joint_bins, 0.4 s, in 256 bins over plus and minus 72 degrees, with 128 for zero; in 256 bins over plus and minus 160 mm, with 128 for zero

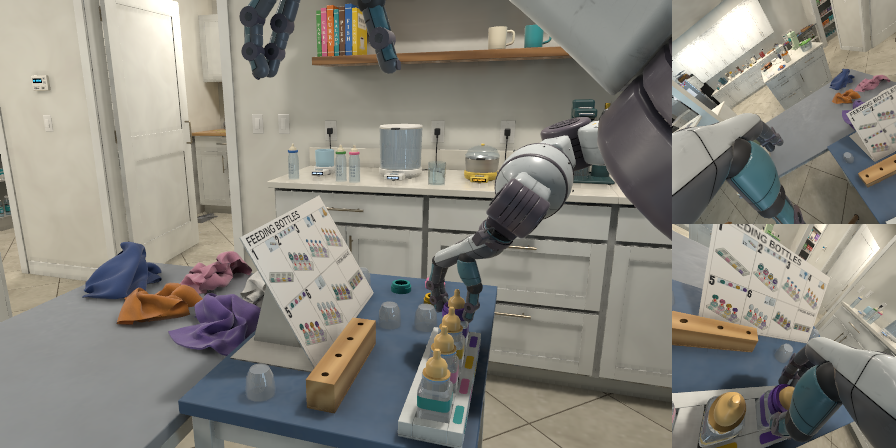R joints 101 56 -96 131 39 -97 115, 590 -218 103, 0 1 -100, 80 -60 -1, 46, tips 21 23 153, 31 89 155, 6 91 154. L joints 121 46 -56 104 72 -104 49, 714 212 568, 0 0 -100, -100 0 0, 119, tips 22 14 152, 30 -130 154, 6 -130 154. Torso joints 465. Base. Camera 529 785 535, 29 -93 -25, -96 -29 -2

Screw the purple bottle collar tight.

134 128 121 128 130 130 131 67 128 128 128 128 128 128 128 128 128 128 128 128 128 128 128 128 255 128 128 128 128 128 128 128 128 128 127 128 128 128
